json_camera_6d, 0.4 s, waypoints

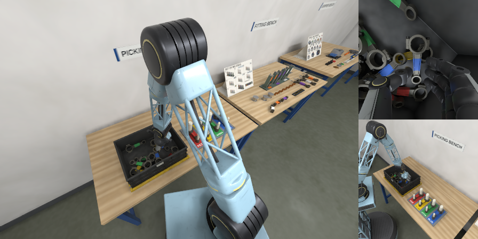R -124 175 952, -12 48 87, 40 -78 49, 30, tips 0 -26 175, 30 27 178, 0 27 178, -30 27 178. Base. Camera 1669, 0 -68 -73
{"arm": {"position": [-0.124, 0.175, 0.952], "rotation": [-0.911, -0.401, 0.101, 0.396, -0.779, 0.486], "gripper": 0.030, "thumb": [0.000, -0.026, 0.175], "index": [0.030, 0.027, 0.178], "middle": [0.000, 0.027, 0.178], "ring": [-0.030, 0.027, 0.178]}, "base": [0.000, 0.000, 0.000]}

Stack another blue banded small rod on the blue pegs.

{"arm": {"position": [-0.126, 0.194, 0.977], "rotation": [-0.910, -0.402, 0.104, 0.401, -0.786, 0.470], "gripper": 0.032, "thumb": [0.000, -0.028, 0.176], "index": [0.030, 0.028, 0.178], "middle": [0.000, 0.027, 0.179], "ring": [-0.030, 0.027, 0.178]}, "base": [0.000, 0.000, 0.000]}
